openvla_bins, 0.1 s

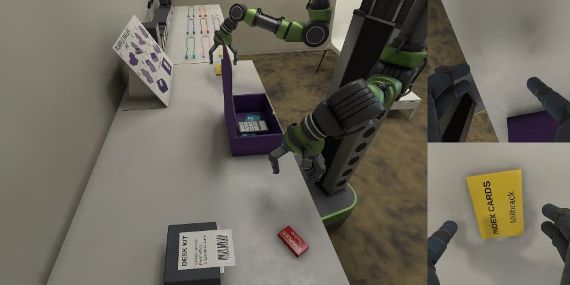R 48 -416 1203, 3 74 67, 100 1 -6, 103, tips 0 -61 145, 12 59 147, -12 60 146. L 210 79 618, 4 73 68, -96 -16 22, 69, tips 0 44 145, 12 -42 146, -12 -42 146. Base. Camera 571, -3 -73 -68

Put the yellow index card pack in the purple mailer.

128 128 128 129 129 128 210 128 128 128 128 128 128 128 128 128 128 128 128 128 128 128 141 128 128 128 128 128 128 128 128 128 128 128 128
